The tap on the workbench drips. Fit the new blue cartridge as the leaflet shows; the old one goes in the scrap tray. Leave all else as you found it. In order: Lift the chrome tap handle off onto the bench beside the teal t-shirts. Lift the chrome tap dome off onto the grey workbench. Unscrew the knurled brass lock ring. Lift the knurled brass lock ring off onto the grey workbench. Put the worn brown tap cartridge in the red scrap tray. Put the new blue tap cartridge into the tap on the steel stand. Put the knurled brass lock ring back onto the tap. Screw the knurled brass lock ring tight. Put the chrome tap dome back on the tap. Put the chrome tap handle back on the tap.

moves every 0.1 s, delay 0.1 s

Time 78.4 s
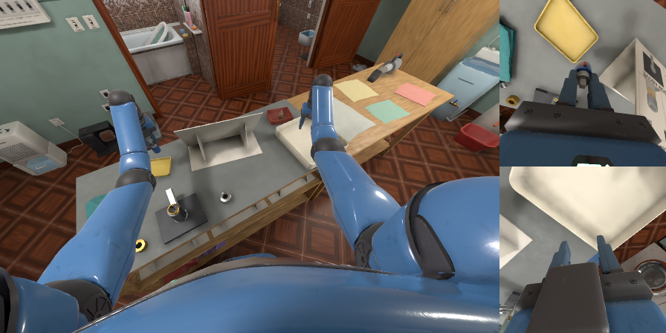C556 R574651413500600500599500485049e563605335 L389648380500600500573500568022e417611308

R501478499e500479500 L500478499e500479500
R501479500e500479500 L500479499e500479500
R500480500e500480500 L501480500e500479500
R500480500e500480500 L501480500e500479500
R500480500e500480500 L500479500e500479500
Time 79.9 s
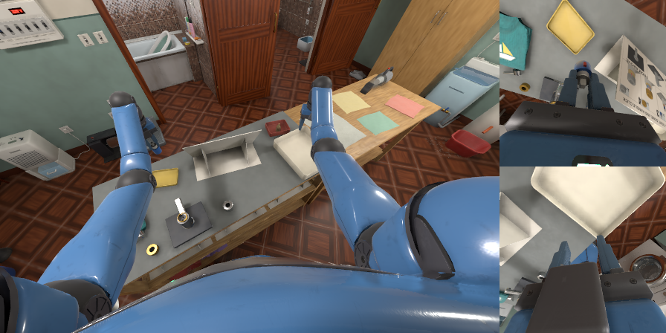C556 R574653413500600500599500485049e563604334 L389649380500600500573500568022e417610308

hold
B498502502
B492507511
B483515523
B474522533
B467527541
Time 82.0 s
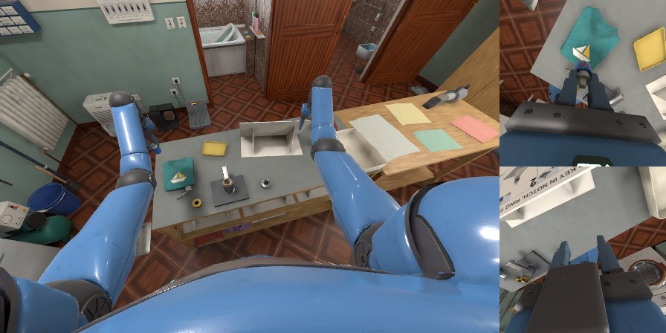C556 R574652413500600500599500485049e564604335 L389649381500600500573500568022e418610309

L516509497500502500500
L531519493500505500500
L540525489500507500500
L543525487500507500500
L546525487500507500500
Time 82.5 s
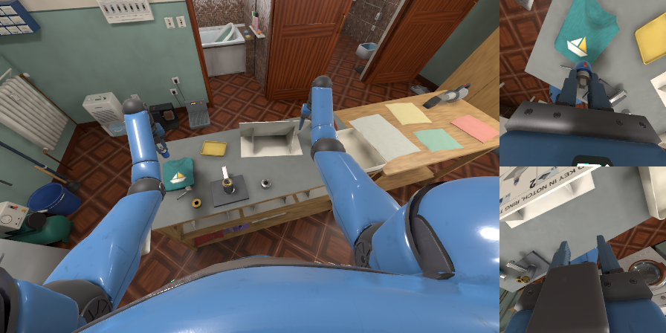C556 R574653413500600500599500485049e563604334 L400656377500600500577500563022e424619304

L548523488500508500500
L549521488500508500500
L550519487499508499500
L551517487499508499500
L551514487500508500500
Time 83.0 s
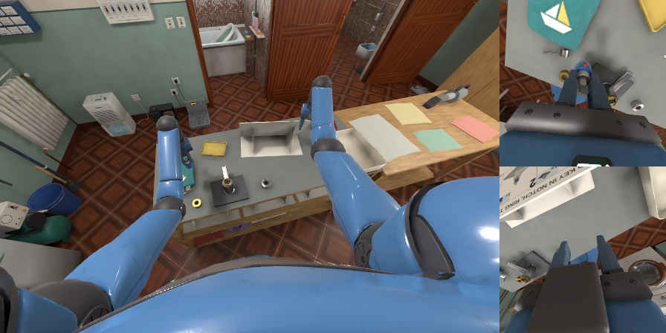C556 R574653413500600500599500485049e563604334 L426669371500600500586500551022e437632294

L551512486500508500500
L551510486500508500500
L552510486500509499500
L551510487500509499500
L547509488500507500500
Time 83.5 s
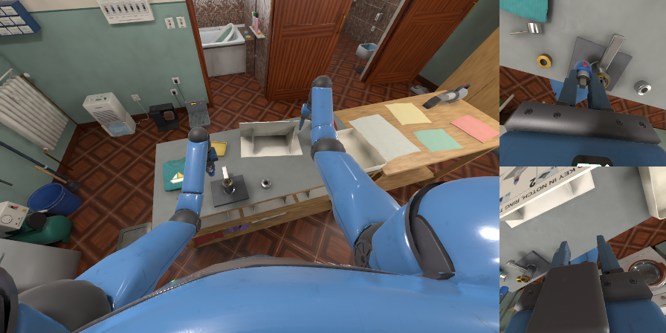C556 R574653413500600500599500485049e563604335 L455676363499600500593500537022e449638286

L540507490500506500500
L523504494500504499500
L507501498
hold
hold
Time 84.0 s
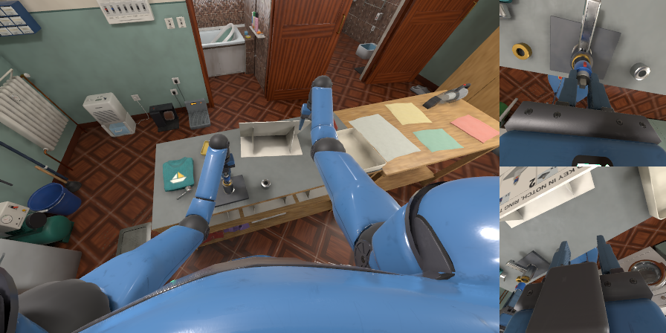C556 R574653413500600500599500485049e563604335 L471679359500600500596500528022e455640283

hold
hold
L500510497500502500500
L499521496500503500500
L499523497
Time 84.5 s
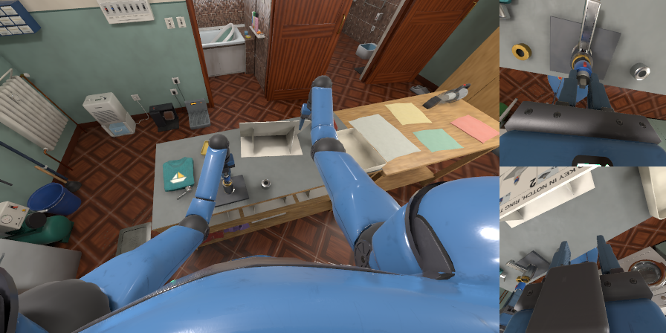C556 R574653413500600500599500485049e563604334 L471681359500600500596500527022e455640283

L499518499
L500516500
L500515500
L500509500
L500505499
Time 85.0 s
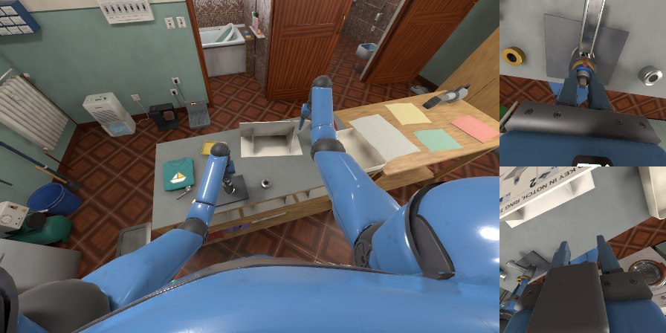C556 R574653413500600500599500485049e563604335 L471691358500600500597500525022e455641281

hold
hold
hold
hold
R499500501
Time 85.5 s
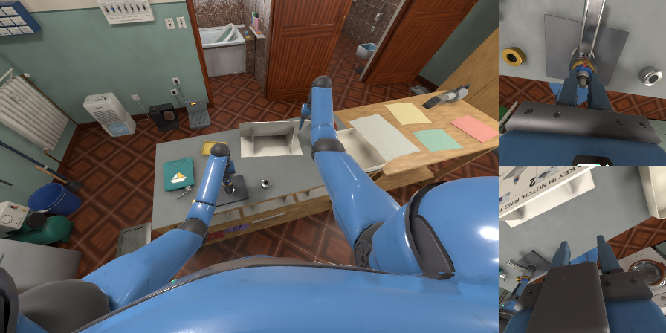C556 R574653413500600500599500485049e563604335 L471691359500600500597500525022e455641281

R499500502
hold
hold
hold
L500505499500500500526
hold
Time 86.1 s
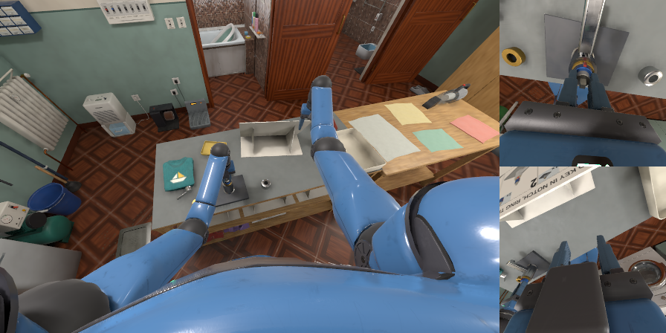C556 R574653413500600500599500485049e563603335 L471691359500600501597500525022e455641281

hold
L500505499499500500500
hold
hold
hold
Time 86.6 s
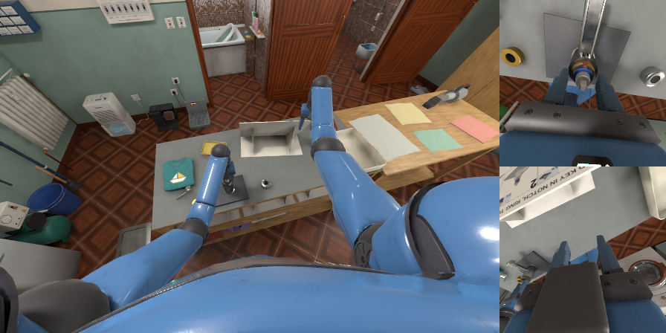C556 R574653413500600500599500485049e563603335 L471692358500600500597500525048e455641280

hold
L500491499
L500477500
L492470501500496500520
L478473503500489500500
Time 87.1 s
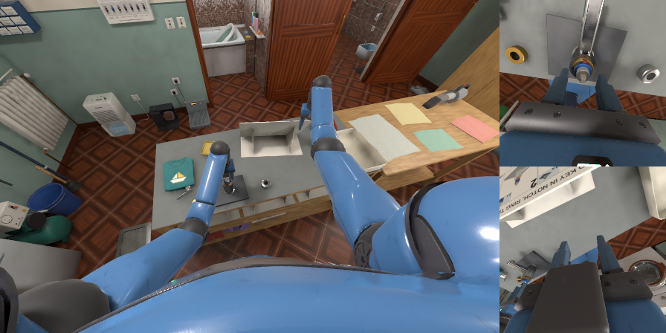C556 R574653413500600500599500485049e563603335 L471686358500600500597500526048e455641281

L464482503500482500500
L453493501500476500500
L450508496500474500500
L456524490500476500500
L463534483500477500500
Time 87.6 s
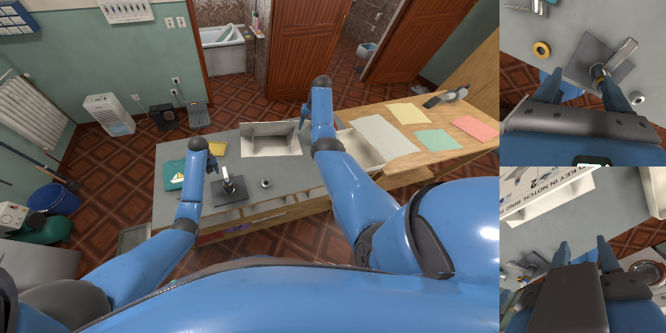C556 R574653413500600500599500485049e563603335 L447685357500600500576500565068e446643279

L468537478500478501500
L472537475500479501500
L474537471500480500500
L477534470500481500500
L481530472500483500500
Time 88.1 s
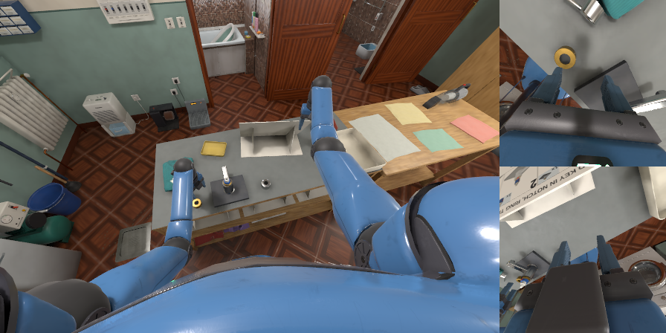C556 R574653413500600500599500485049e563603335 L432703345500600500548500588068e442648267

L487521480500488501500
L494509491
hold
hold
hold
